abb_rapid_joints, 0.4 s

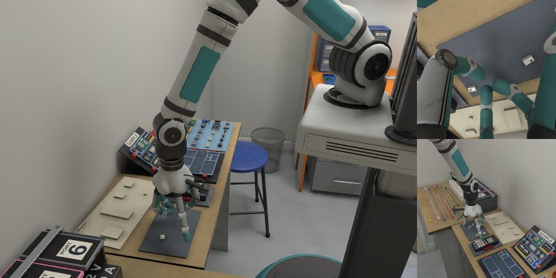R joints -41 45 107 0 28 16, 443 328 45, 0 -1 -100, 91 42 0, 15, tips 0 -15 133, 111 -36 130, 9 13 133, -9 13 133, -109 -35 133. Torso joints 749. Base. Camera 86 924 637, 35 -81 -47, -92 -40 0
MoveAbsJ [-40.6,45.3,106.7,-0.4,28.2,16.3], vmax, fine, tool0;
g_MoveTo 15.1;
Set_thumb [0.0,-15.3,132.9];
Set_index [111.5,-36.3,130.5];
Set_middle [9.1,12.7,132.5];
Set_ring [-9.3,12.8,132.6];
Set_little [-108.7,-35.3,132.9];
Set_torso [748.6];
Set_base [0.0,0.0,0.0];

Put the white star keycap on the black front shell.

MoveAbsJ [-45.3,49.8,96.7,0.4,33.1,14.7], vmax, fine, tool0;
g_MoveTo 15.2;
Set_thumb [0.0,-14.8,132.8];
Set_index [112.8,-36.6,129.6];
Set_middle [9.6,12.5,132.5];
Set_ring [-9.1,12.6,132.4];
Set_little [-113.1,-36.7,128.5];
Set_base [0.1,0.0,0.0];
